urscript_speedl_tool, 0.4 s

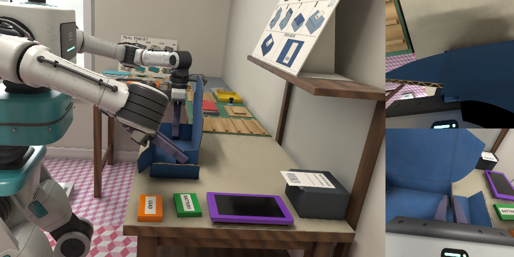R 5 389 880, 81 58 6, 7 0 -100, 16. L -28 390 1099, 0 100 0, 7 0 -100, 8. Base. Camera 424, 3 32 95, 100 -9 0

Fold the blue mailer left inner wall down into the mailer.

speedl(in_tool([0.092, -0.038, -0.141, 0.33, -0.07, -0.27]), a=5) # right
rq_move(222) # right
speedl(in_tool([0.000, 0.000, 0.000, 0.00, 0.00, 0.00]), a=5) # left
rq_move(255) # left
set_base([0.000, 0.000, 0.000])
